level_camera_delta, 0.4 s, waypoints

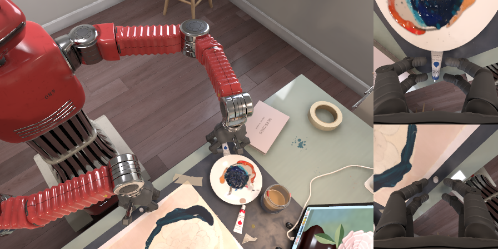R -143 824 215, 0 100 -1, -99 1 12, 29, tips 19 -22 147, 18 23 148, -18 21 147, -18 -24 147. L 126 838 407, 0 100 -1, -98 0 -21, 31, tips 18 24 130, 18 -23 130, -18 -23 130, -18 23 130. Camera 1603, -1 86 51, 100 1 0

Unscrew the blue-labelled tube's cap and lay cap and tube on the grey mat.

R500433501500500500497t499501499i500498499m500500500r500503499 L500433500500500500499t500500500i500500500m500500500r500500500
